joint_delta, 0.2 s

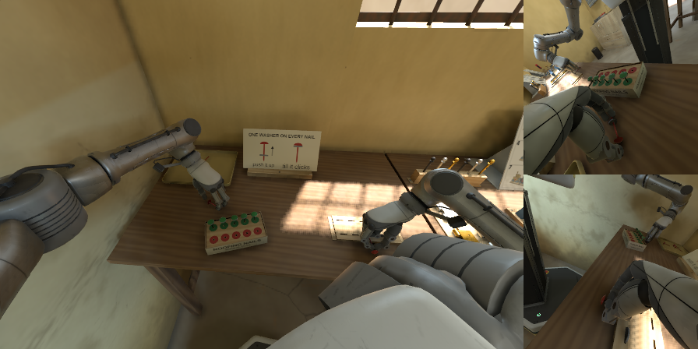R joints -49 45 47 135 107 -90 -43, 162 -466 847, -22 19 -96, 64 77 0, 0, tips 19 45 122, 19 57 123, 7 48 70, -11 45 61. L joints 87 6 -78 54 124 -84 -94, 575 -153 856, 0 0 -100, 90 44 0, 55, tips 13 -15 134, 26 -87 136, 7 -87 135, -11 -43 71. Torso joints 682. Base. Head -34 43. Camera 122 -51 1386, 60 -41 -68, -57 -82 0

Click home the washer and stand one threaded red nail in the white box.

Rt500506497i500497499m500500500r500500500 L494496498497492502490501t500500500i500500500m500500500r500500500 B500500500
